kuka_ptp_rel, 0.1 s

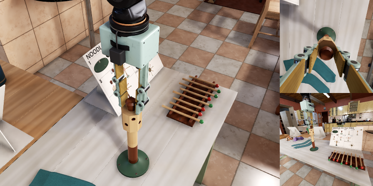R joints 4 45 71 0 64 -92, 960 -65 315, 0 0 -100, -100 3 0, 45. Torso joints 143. Camera 653 400 856, 38 -63 -67, -86 -51 0

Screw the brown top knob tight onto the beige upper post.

PTP_REL {A1 -0.04, A2 0.00, A3 -0.04, A4 -0.10, A5 0.07, A6 -7.43}
